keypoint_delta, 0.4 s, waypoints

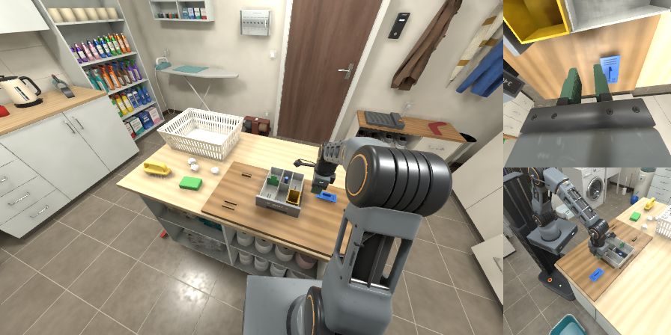R 271 554 455, 0 100 0, 35 0 94, 23. Base. Camera 675, 0 69 72, 100 0 0

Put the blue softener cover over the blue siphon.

R571530521501501500501501500 B500500500
